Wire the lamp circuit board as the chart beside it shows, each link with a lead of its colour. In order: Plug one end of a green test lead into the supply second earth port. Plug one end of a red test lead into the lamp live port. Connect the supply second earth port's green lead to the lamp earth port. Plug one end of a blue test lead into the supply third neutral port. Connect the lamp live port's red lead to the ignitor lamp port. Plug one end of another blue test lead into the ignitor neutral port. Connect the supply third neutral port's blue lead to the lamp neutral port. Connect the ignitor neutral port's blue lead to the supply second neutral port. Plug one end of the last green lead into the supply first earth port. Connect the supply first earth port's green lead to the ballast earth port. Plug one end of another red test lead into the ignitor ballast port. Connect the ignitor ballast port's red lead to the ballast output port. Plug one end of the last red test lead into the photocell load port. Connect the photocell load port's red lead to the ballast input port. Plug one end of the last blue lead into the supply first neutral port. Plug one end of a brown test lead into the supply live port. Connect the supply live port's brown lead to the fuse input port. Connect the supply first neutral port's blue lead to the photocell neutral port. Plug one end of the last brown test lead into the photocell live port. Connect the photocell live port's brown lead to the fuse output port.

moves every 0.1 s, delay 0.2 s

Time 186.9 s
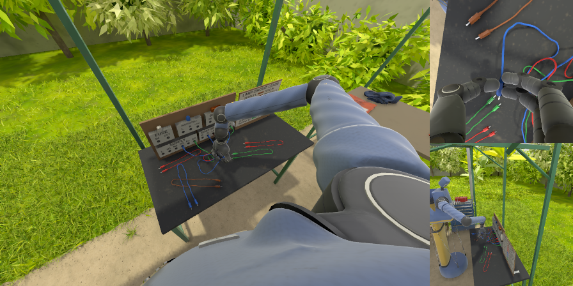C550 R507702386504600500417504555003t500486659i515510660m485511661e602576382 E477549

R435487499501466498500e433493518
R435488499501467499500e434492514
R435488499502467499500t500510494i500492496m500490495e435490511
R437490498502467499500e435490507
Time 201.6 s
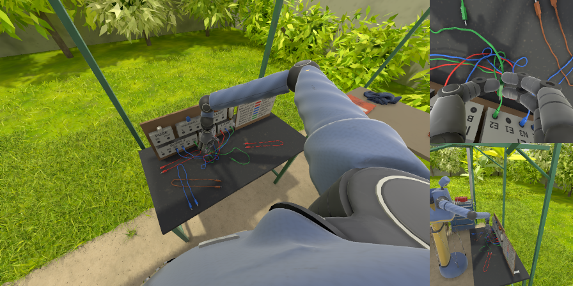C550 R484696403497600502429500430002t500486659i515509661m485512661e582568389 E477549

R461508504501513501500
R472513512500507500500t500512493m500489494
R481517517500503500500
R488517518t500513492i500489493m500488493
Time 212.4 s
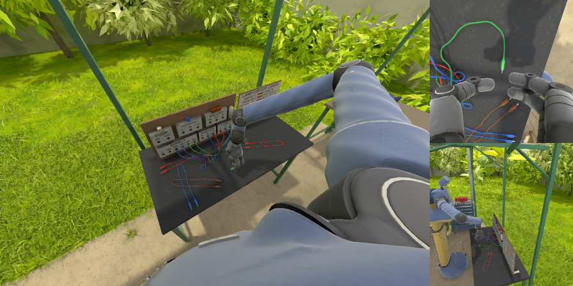C550 R533704382500600500555500416024t500476659i515522660m485523660e624560373 E477549

R508524502500502500500
R511532504500503500500e499515499
R511536503500503500500
R510534502501503500500
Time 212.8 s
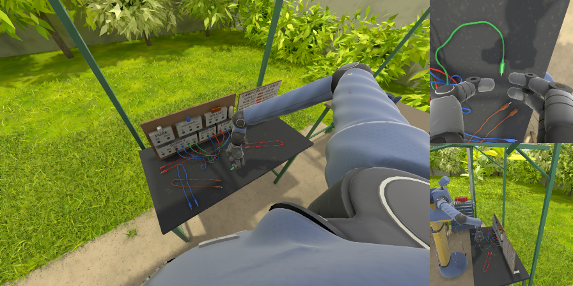C550 R535711383500600499553500415024t500476659i515522660m485523660e624565373 E477549

R506528501
R502521500
R500515499
R500512498
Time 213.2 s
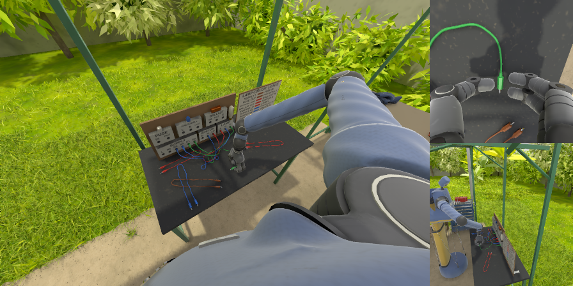C550 R539725384500600499550500413024t500476659i515522660m485523660e622571373 E477549

R500506498
hold
R499500499
hold
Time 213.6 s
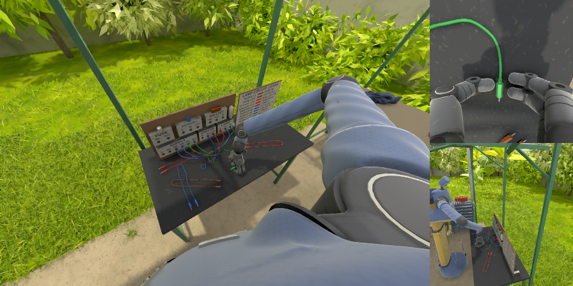C550 R539729384500600500550500413024t500476658i515522660m485523660e622573373 E477549

R499499499t500503500i500496500m500496500
R499498499t500504500m500495500
R499496499t500504500i500495500
Rt500504500i500496500m500495500
Rt500503500i500496500m500495500
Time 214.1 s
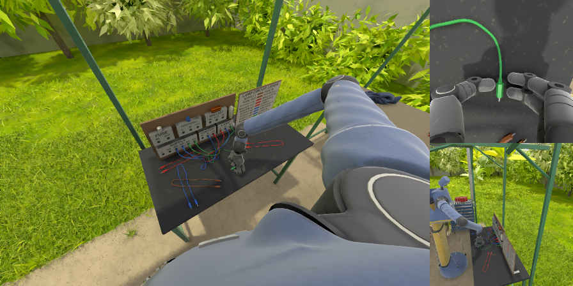C550 R539729384500600500550500413018t500479659i515519660m485519660e622573373 E477549

Rt500503500i500495500m500495500
Rt500503500m500495500
Rt500504500i500495500m500495500
Rt500504500i500495500m500495500
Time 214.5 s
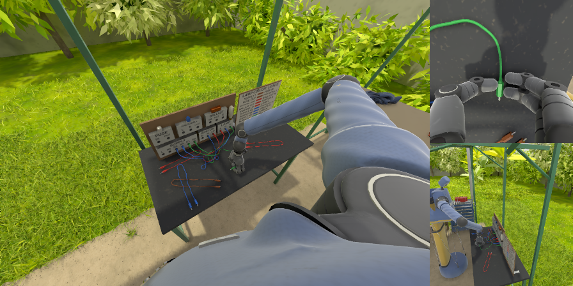C550 R539729384500600500550500413009t500482659i515514660m485514660e622573373 E477549

Rt500499500m500501500
Rt500500499i500499500m500499499
R500497499t500504498i500498499m500497499
R500491499m500496499
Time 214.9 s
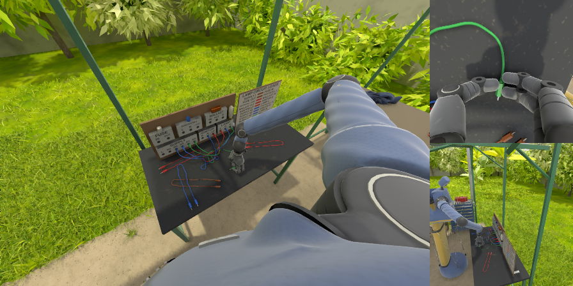C550 R539728384500600500550500413005t500484659i515510660m485512660e622573373 E477549

R499483499e503489500
R499476499500502500500t500504498i500498499m500496498e505486499
R499474499500505500500t500505497i500497498
R499475504500509500500m500495497
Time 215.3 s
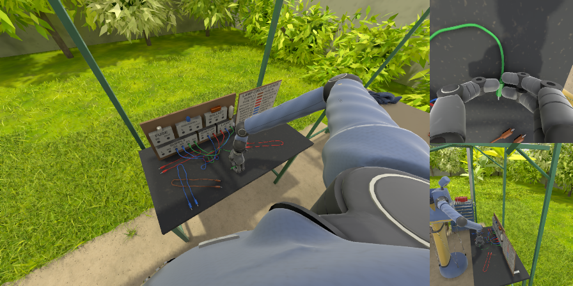C550 R539724384500600500550500413003t500485659i515510660m485511661e623569372 E477549

R499476511499514499500t500506497i500496498m500494497
R496471521499520500500
R495467528500526500500
R494461537500532500500t500507496i500495497m500493497
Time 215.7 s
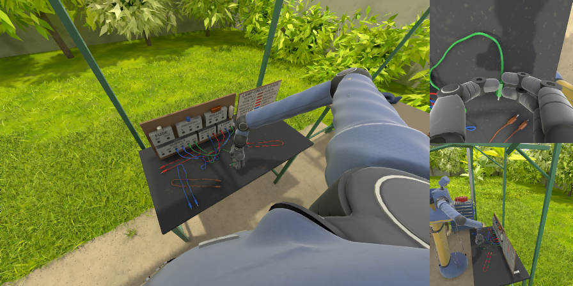C550 R539714387500600500535500406003t500485659i515510660m485511660e626565372 E477549

R494457543500536500500e497483503
R493454546500538500500e495483504
R492453548500539500500t500508495i500494497m500492496
R493454547500539500500
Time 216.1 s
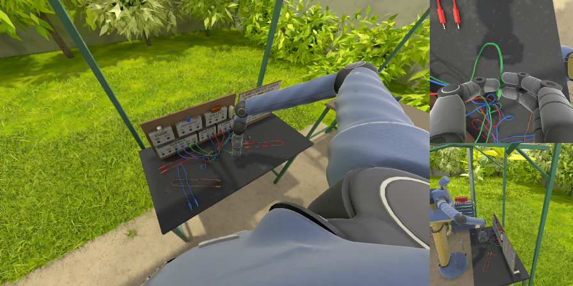C550 R537698404499600500489500401003t500485659i515510660m485511661e626558372 E477549

R493456545500538500500t500510494i500493496m500491495
R493458542501535500500e488485508
R493464538501531500500
R492472535501526500500t500511494i500492496m500490495
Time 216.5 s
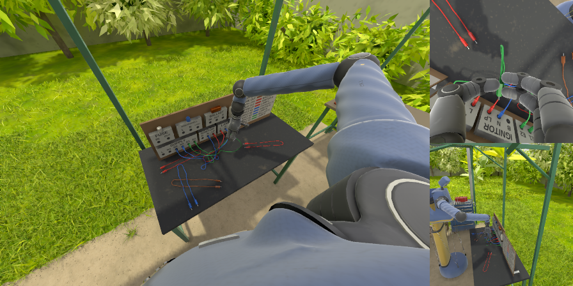C550 R534680423498600501438499422002t500485659i515509660m485511661e622553374 E477549

R490481531501519500500
R488492529501512500500t500512493i500491495m500489494
R487502526
R488509521500502499500t500513492i500490494m500488493e474505512
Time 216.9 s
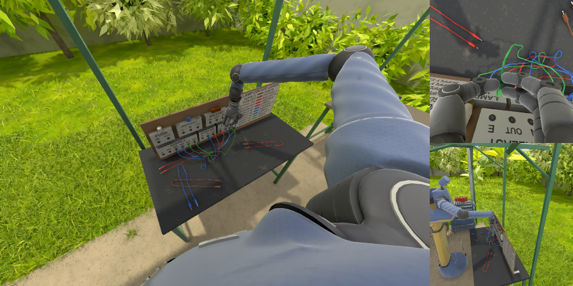C550 R531670438498600502415499447002t500486659i515509660m485511661e615551378 E477549

R489511517e477506511
R492508510501500500500t500514491m500487493e486505507
R496504504
R499501501t500515490i500489493m500486492
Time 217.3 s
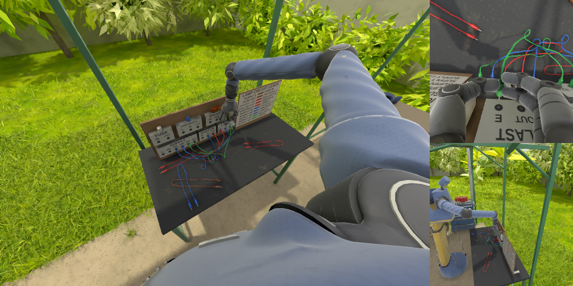C550 R527674447499600501414500450002t500486659i515509660m485511661e607552382 E477549

hold
hold
Rt500516490i500488493m500485492
hold
